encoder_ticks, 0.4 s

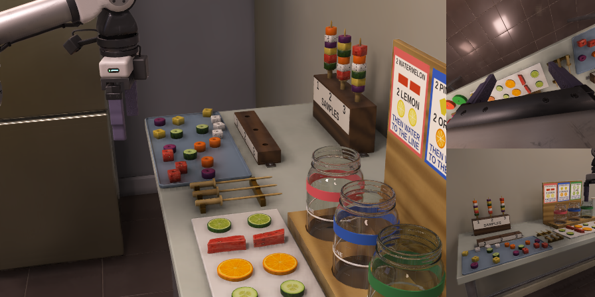R joints 89 111 -69 109 -63 102 -153, 604 -203 251, 0 0 -100, 0 100 0, 110. Torso joints 623. Base. Camera 840 -1265 643, -6 92 -39, 100 5 -4
3063,3308,1268,3287,1332,3209,302,110,623,0,0,2048

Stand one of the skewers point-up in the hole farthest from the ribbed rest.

3054,3321,1257,3292,1335,3190,380,70,624,0,0,2048
